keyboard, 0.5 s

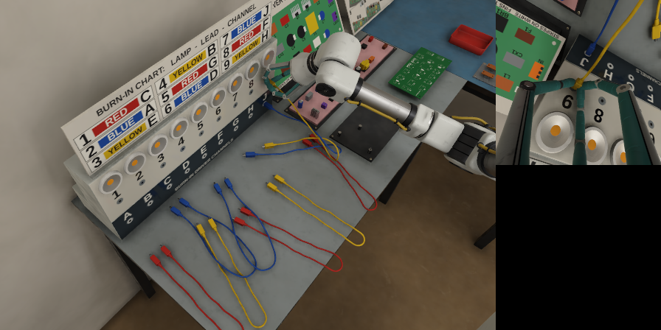R 72 804 862, -49 74 46, -69 -1 -73, 6, tips 0 -12 198, 4 7 196, -3 7 197. Base. Camera 957, 1 82 58, 100 -1 0

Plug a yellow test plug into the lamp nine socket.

> a1 w2 z36
